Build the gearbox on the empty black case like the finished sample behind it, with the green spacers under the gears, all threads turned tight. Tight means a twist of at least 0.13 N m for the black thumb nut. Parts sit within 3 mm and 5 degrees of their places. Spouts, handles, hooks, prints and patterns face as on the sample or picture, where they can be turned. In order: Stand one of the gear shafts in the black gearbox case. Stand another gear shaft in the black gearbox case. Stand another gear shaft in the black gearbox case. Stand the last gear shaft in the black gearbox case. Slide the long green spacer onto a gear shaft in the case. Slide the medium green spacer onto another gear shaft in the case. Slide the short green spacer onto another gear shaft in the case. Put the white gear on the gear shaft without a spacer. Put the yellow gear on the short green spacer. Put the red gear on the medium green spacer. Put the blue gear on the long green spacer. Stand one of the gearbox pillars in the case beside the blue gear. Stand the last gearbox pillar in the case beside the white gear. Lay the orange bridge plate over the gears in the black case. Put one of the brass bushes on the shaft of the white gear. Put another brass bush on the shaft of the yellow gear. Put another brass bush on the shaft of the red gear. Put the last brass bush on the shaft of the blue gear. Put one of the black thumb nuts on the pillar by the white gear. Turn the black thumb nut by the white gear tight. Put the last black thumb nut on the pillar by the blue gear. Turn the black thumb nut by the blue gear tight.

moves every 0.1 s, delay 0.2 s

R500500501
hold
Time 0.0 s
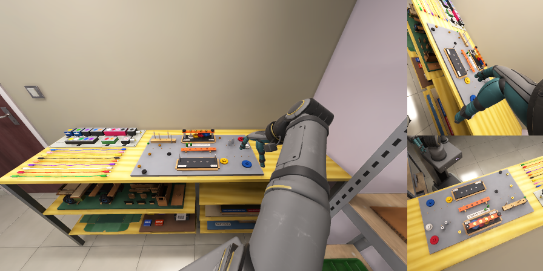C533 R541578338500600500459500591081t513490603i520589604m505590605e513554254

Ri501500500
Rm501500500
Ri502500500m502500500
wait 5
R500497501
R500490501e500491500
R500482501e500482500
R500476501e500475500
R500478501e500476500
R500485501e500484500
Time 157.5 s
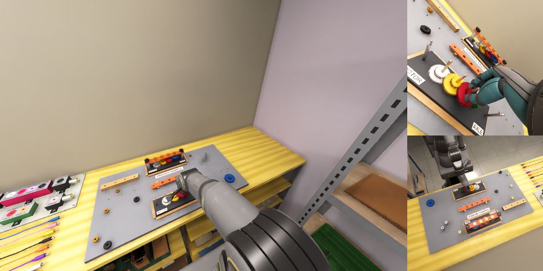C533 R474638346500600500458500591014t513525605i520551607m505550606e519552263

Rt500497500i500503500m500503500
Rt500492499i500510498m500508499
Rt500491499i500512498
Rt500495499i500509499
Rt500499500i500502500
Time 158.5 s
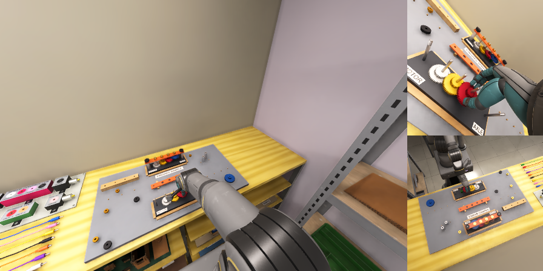C533 R475637346500600500458500591029t513518604i520560605m505560605e519552263

R510470505
R517473508
R524481511
R534489516
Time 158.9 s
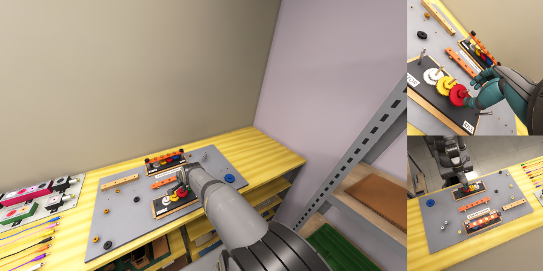C533 R479628348500600500458500591029t513518604i520560605m505560605e519552258

R546496521
R555501525
R561506528
R562511528
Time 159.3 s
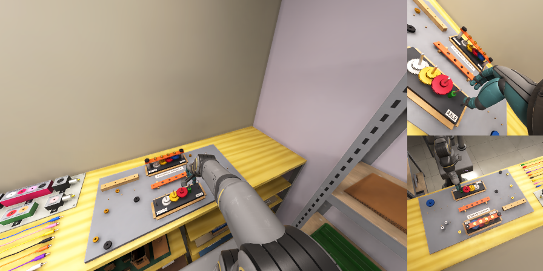C533 R492626353499600500457500590029t513518604i520560605m505560605e522552260

R562516528
R561519527
R561520528
R558520526
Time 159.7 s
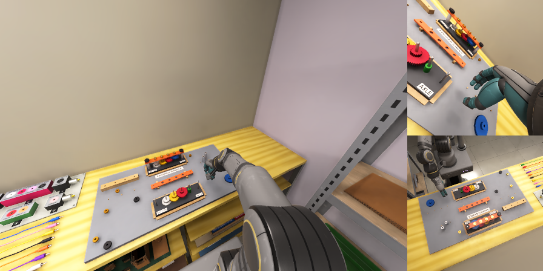C533 R513631362499600500457500591029t513518604i520560605m505560605e524551269

R552517524
R542515518
R529512513
R517509508
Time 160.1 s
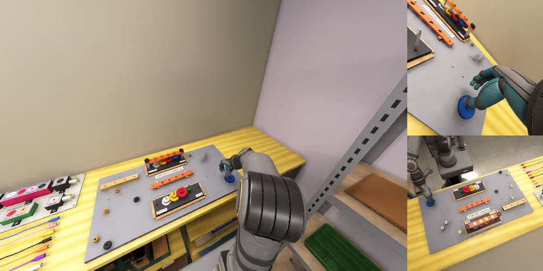C533 R532638371499600500457500591029t513518604i520560605m505560605e524552283

R508505504
hold
hold
hold
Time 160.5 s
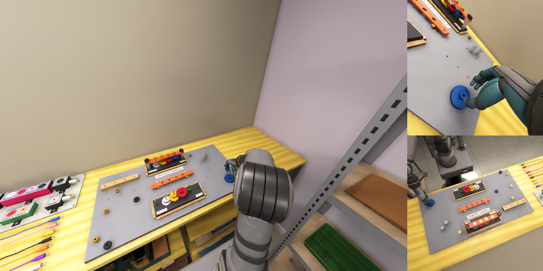C533 R536639372500600500457500591029t513518604i520560605m505560605e524553287

R500507500
R500515500
R500520500
R500520500
R499514501
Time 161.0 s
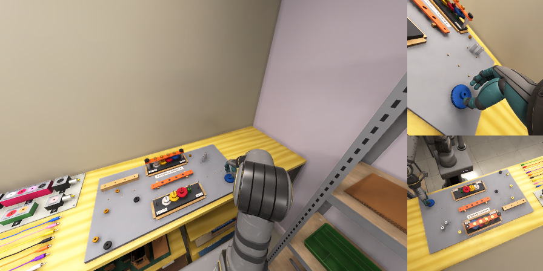C533 R536642372500600500458500591029t513518604i520560605m505560605e524553289

hold
hold
R500500500
hold
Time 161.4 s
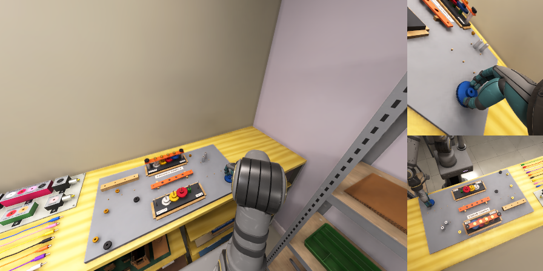C533 R536647372500600500458500591029t513519604i520560605m505560605e525554292

Rt499502500i500498500m500498500
Rt500504500i500496500m500496500
Rt500504500
Rt500505500i500496500m500496500
Rt500504500i500496500m500496500
Rt500504500i500496500m500496500
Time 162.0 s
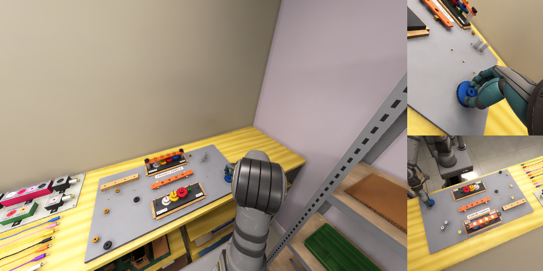C533 R536647372500600500458500591023t513521604i520556605m505556605e525554292

Rt500504500i500496500m500496500
Rt500505500i500496500m500496500
Rt500505500i500501500m500501500
Rt500502500i500499500m500499500
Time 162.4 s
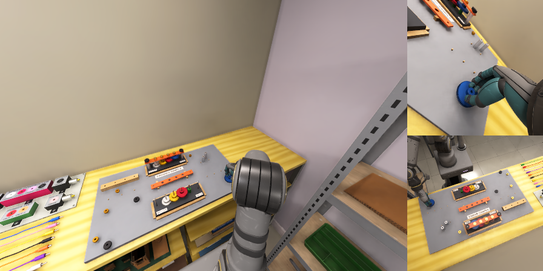C533 R536647372500600500458500591015t513525605i520553605m505552605e525554291

Rt500506498i499497499m500497499
Rt500509497i499494498m500494498
hold
Rt501510497i499494498m500494498
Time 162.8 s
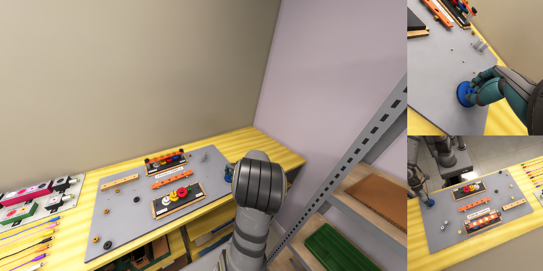C533 R536647372500600500458500591013t513527605i520552605m506552605e525554291

R500499501
R499493500
R498487500
R493483497
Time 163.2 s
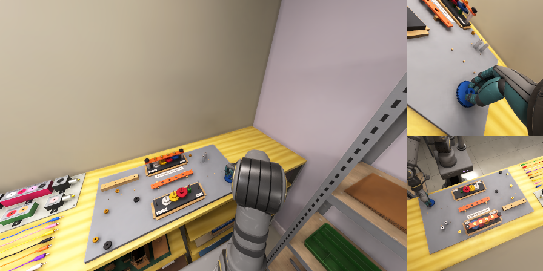C533 R535646372500600500458500591012t513527605i520552605m506551605e524554291

R486483494
R475481490t500508498i499495499m499496498
R466478486t500507498i499496499
R457474482500499500500
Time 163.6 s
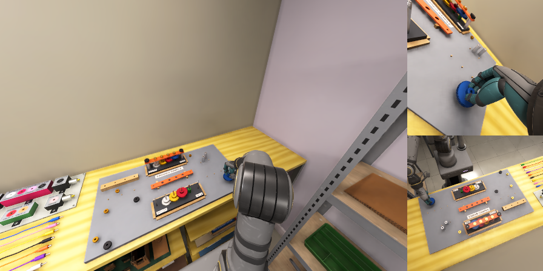C533 R531641370500600500458500591012t513527605i520552605m506551605e524552285

R453472479t500508498
R450471478t500509498i499495499
R450472478t500510497
R450476478
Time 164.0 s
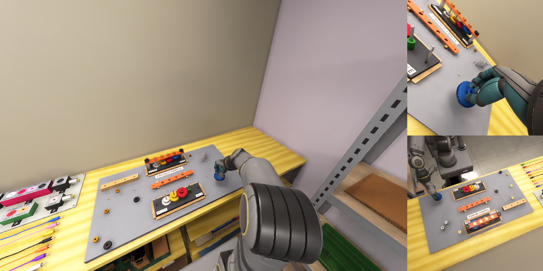C533 R516631364500600500457500590012t513527605i520551605m505550605e524551271

R451483479
R450490479
R451495479
R456498481
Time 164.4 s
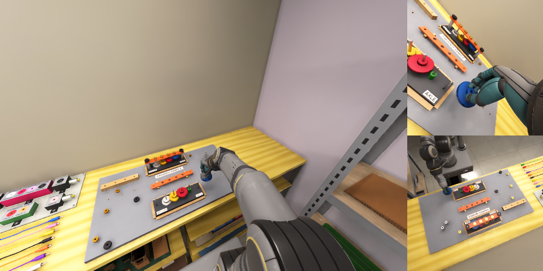C533 R499625356500600500457500590012t513527605i520552606m505551605e524552261

R464500484
R475504489
R483506494
R492505497
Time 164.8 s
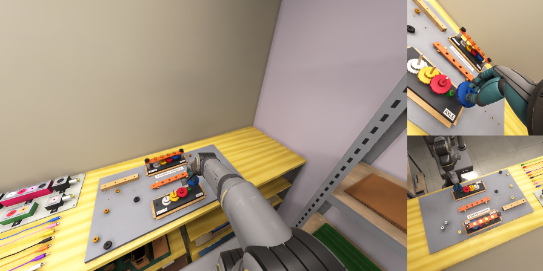C533 R485624350500600500457500590012t513527605i520552606m505551605e523552258

R496503500
hold
R500500501
hold
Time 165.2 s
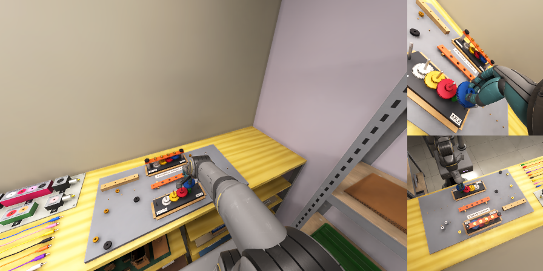C533 R483626349500600500457500590012t513527605i520552606m505551605e522552258

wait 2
R500503501
R500507501
R500509501
R500508500
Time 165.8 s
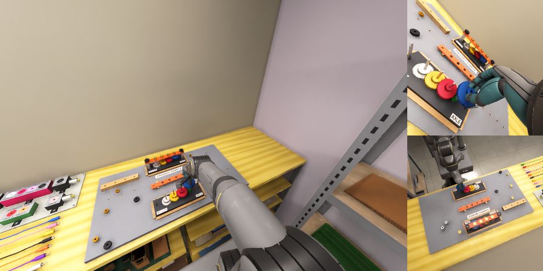C533 R483627349500600500457500590012t513527605i520552606m505551605e522552258

R501505500
hold
hold
R500500501
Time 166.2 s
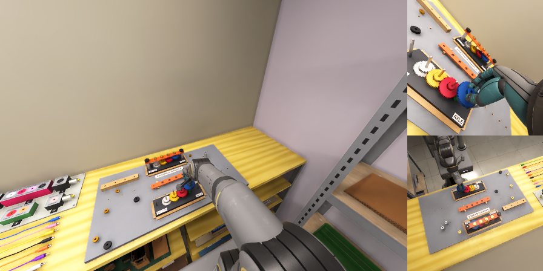C533 R483629349500600500457500590012t513527604i520552606m505551605e522552259

hold
R500501501
R500508501
R500517502
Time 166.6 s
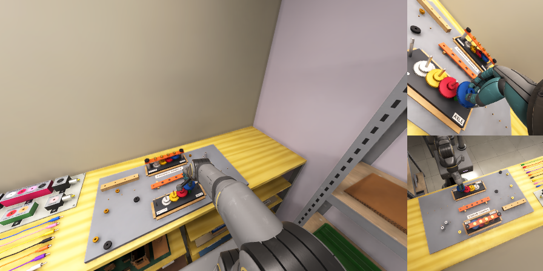C533 R483629349500600500457500590012t513527604i520552606m505551605e522552259

R500520502
R500519501
R500511501
hold
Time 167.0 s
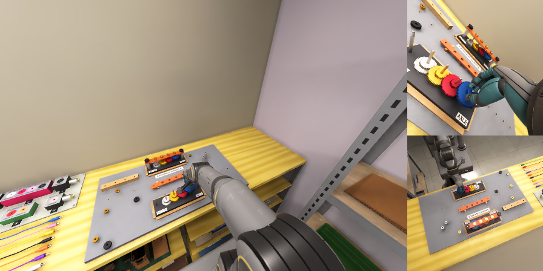C533 R483635350500600500457500590012t513527604i520551606m505551605e522552263

Rt499509497i499494498
hold
hold
hold
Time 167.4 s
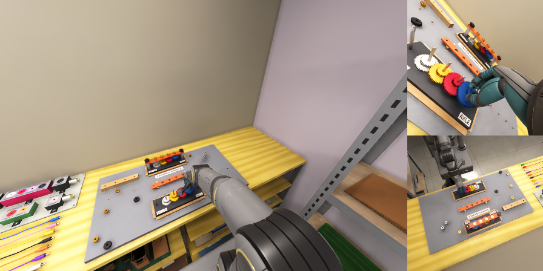C533 R483636350500600500457500590012t512527604i520551605m505551605e522551263

hold
hold
Rt500504499i500498499m500498499
Rt500499500i500501500m500501500
hold
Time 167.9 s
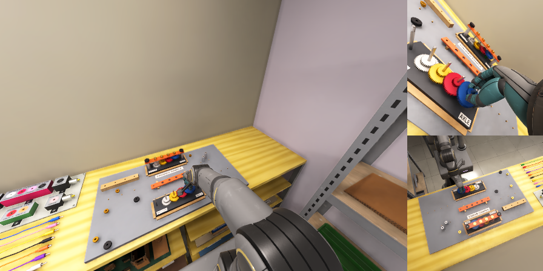C533 R483636350500600500457500590012t512527604i520551605m505551605e522551263

Rt500499500i500502500m500502500
Rt500498500i500502500m500502500
Rt500497500i500504500m500504500
Rt501494500i500506500m500506500
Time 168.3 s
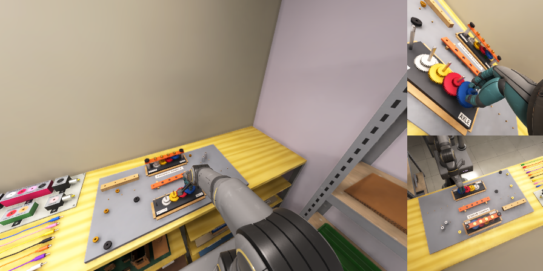C533 R483636350500600500457500590016t512525604i520553605m505553605e522551263

Rt501496500
Rt501497500
hold
hold
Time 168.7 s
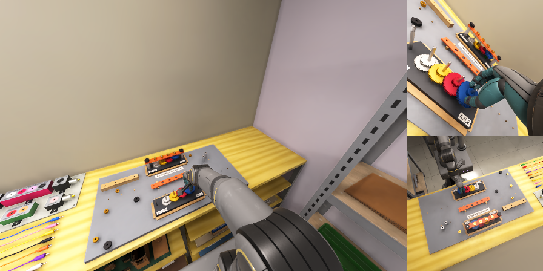C533 R483636350500600500457500590026t512520605i520558605m505559605e522551263

hold
R501494501
R501485501
R501477502
R501475504
R502479509
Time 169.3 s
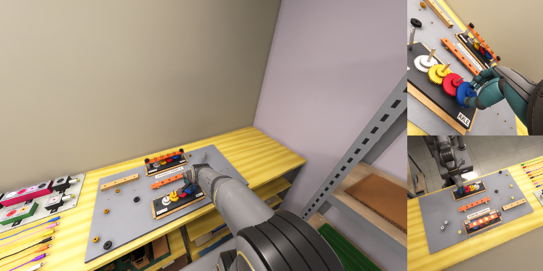C533 R483632350500600500457500590027t513520605i520559605m505559605e522552261

R505486515
R508493526
R512497539
R516501551
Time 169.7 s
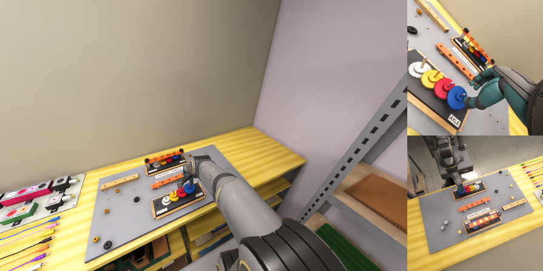C533 R484627353500600500457500590027t513520605i520559605m505559605e522552263

R518505558
R519507560
R520508561
R520507561
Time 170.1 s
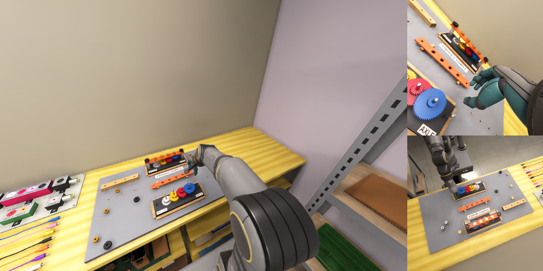C533 R490627372500600499457501590027t513520605i520559605m505559605e520551279

R520508562e502516553
R519508561e505521552
R519508561
R518507556
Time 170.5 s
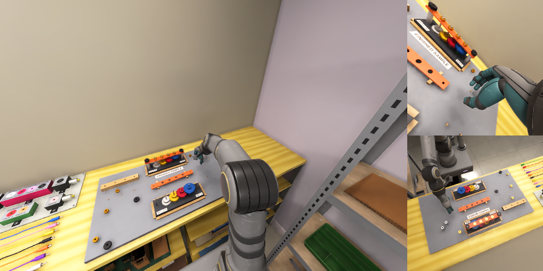C533 R496630390500600499457501590027t513520605i520559605m505559605e520557298

R516505548
R512505536
R508506525
R504505515
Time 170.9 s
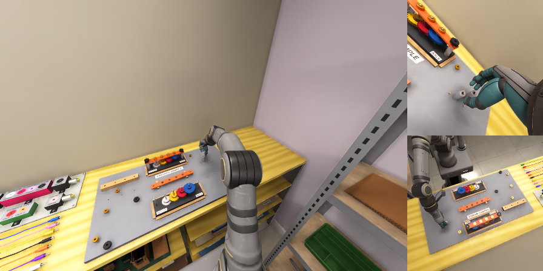C533 R502632409500600499457501590027t513520605i520559605m505559605e522565312

hold
hold
hold
R500501500
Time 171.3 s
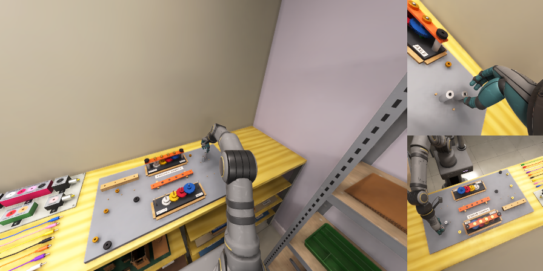C533 R504633414500600500457500590027t513520605i520559605m505559605e522568316

R500507500
R500515500
R500520500
R500520500
R500513500
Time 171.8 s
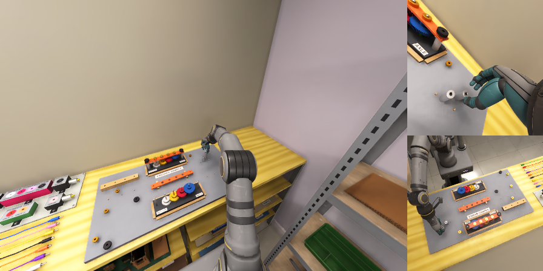C533 R504637414500600500457500590027t513520605i520559605m505559605e523569316

hold
hold
hold
Rt500504500i500497500m500497500
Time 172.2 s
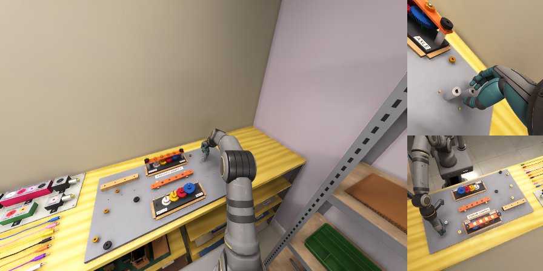C533 R504641414500600500457500590027t513520605i520559605m505559605e523570317

Rt500506500i500495500m500495500
Rt500506500i500495500
Rt500505500i500495500m500495500
Rt500504500i500495500m500495500
Rt500504500i500495500m500495500
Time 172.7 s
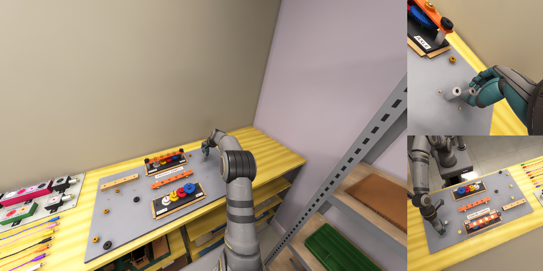C533 R504641414500600500457500590017t513525605i520555605m505555605e523570317

Ri500494500m500495500
Rt500502499i499499499m500499499
Rt500507498i499498499m500498499
Rt501509497m500498498
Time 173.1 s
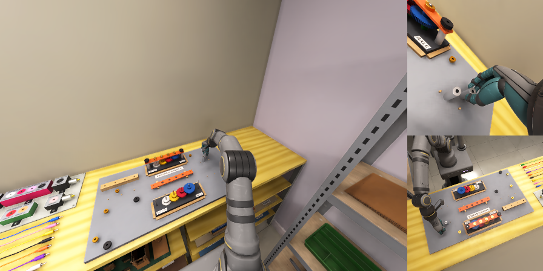C533 R504641414500600500457500590012t513526605i521550606m505550606e523570317

Ri499497499m500497499
hold
R500498500i499496499
R500490500t500504499i500497499
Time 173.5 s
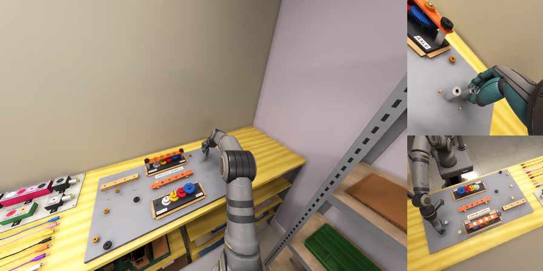C533 R504641414500600500457500590011t513528604i520551605m505551605e523570317

R500480499
R500469496
R499464491
R497467484
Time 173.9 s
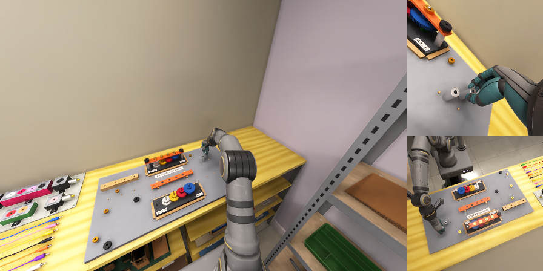C533 R504637413500600500457500590011t513528604i520550605m505551606e522568315

R495473475
R494482465500500499500
R492487455
R491490445
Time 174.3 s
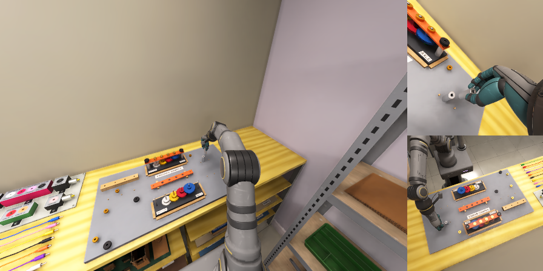C533 R503626407500600500457500590011t513528604i520550605m505551606e522561307

R489490438
R489489434t500506498
R488489432t500507498m500496498
R489490433
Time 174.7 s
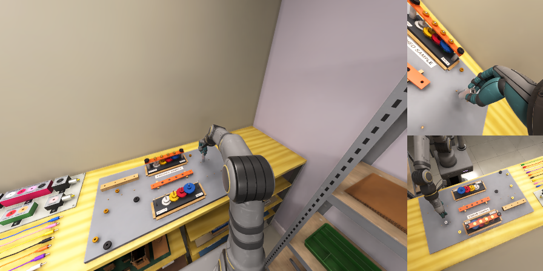C533 R499623389501600501457499590011t513528604i520550605m505551606e521553288

R489491436
R491493445
R492496455
R495501469
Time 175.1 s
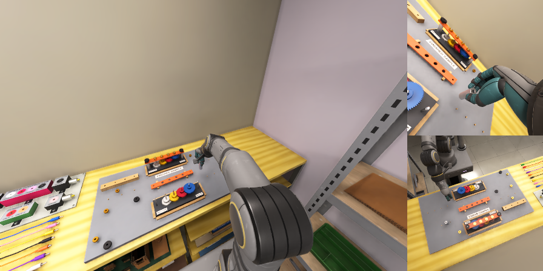C533 R495619364501600501457499590010t513528604i520550605m505551605e521551267

R496505480t501506499
R498506490t500505499m500497499
Ri500498500
hold
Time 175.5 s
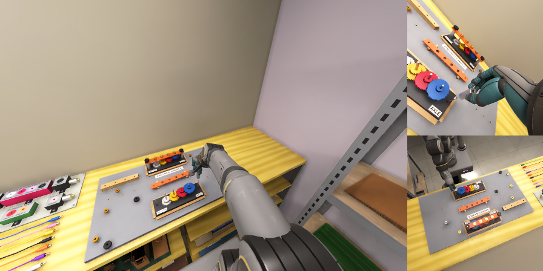C533 R493619355501600501457500590011t513528604i520550605m505551605e522552258

hold
hold
R500503501
R500506501500500501500
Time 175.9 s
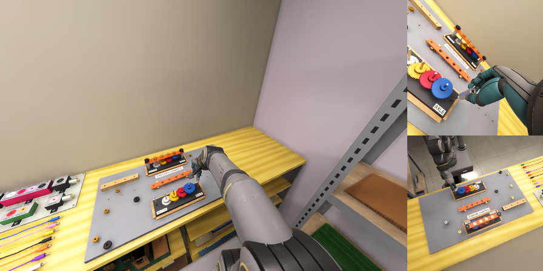C533 R493620354501600500457500590011t513528605i521550606m505551605e522552258

R500508501
R500508501
hold
hold
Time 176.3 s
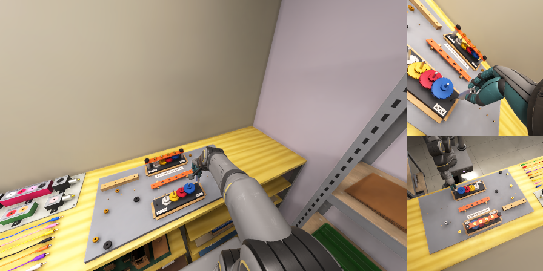C533 R493622355500600500457500590011t513528605i521550606m505551605e522552259

hold
hold
R500509501
R500518501
R500528500
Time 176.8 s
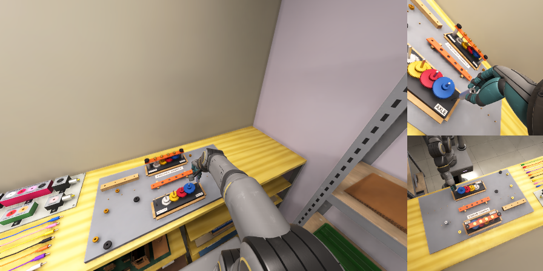C533 R493623355500600500457500590011t513528605i521550606m505551605e522552259

R500531500
R500528500
R500522501
R500512501
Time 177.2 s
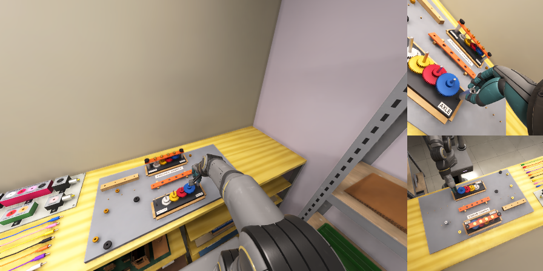C533 R493632354500600500457500590011t513528605i521550606m505551605e522551264

Rt502505498
R500501501
hold
hold
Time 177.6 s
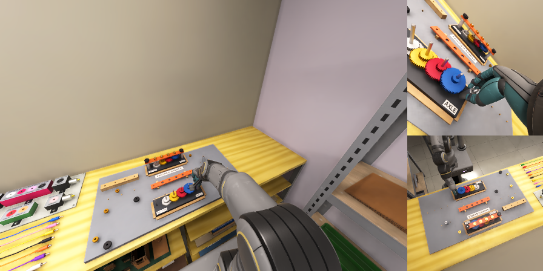C533 R493636354500600500457500590011t513527604i521550606m505551605e522551266

Rt500504499i499499499m500498499
Rt500501500i500499500m500499500
Rt500499500i500501500m500501500
Rt500499500i500502500m500502500
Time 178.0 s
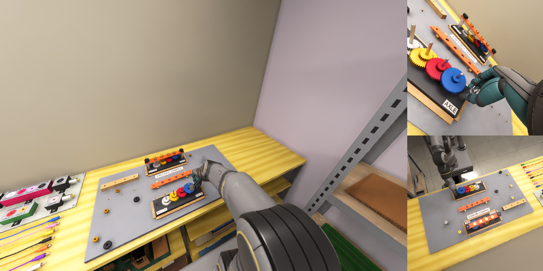C533 R493637355500600500457500590011t514527604i520550605m505551605e522551266

Rt500498500m500502500
Rt500498500i500503500m500503500
Rt500494500i500507500m500506500
Ri500508500m500506500
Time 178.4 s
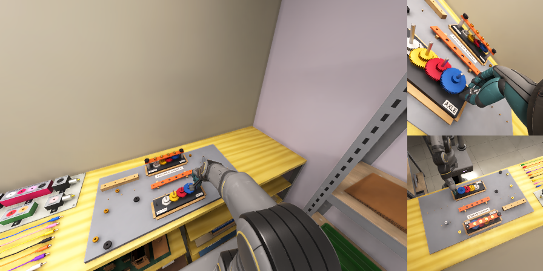C533 R493637355500600500457500590015t514525604i520552605m505553605e522551266

Rt499496500i500506500
hold
hold
hold
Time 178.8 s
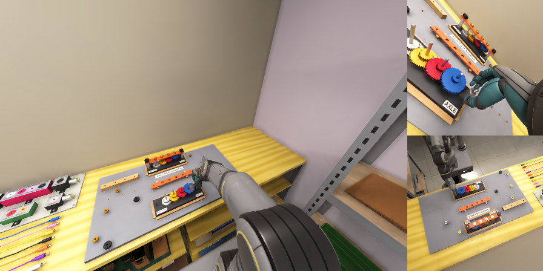C533 R493637355500600500457500590027t513520604i520560605m505559605e522551266

R500498501
R500489501i500499500
R501479501
R501473502
R501474504
R502481513
